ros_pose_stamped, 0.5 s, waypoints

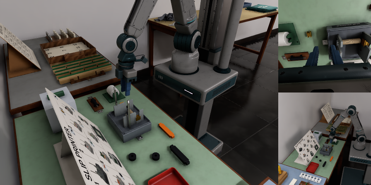R 446 -16 126, 10 -1 -99, 12 99 0, 31. Base. Camera 853 615 610, -51 -66 -55, -78 62 -2
pose: {position: {x: 0.4456, y: -0.0165, z: 0.1262}, orientation: {x: 0.061, y: 0.997, z: -0.003, w: 0.051}}
gripper: {position: 0.0306}
base: {forward: 0.0000, left: 0.0000, turn_left: 0.000}

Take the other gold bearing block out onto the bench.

pose: {position: {x: 0.4729, y: 0.0953, z: 0.1433}, orientation: {x: 0.057, y: 0.997, z: -0.002, w: 0.051}}
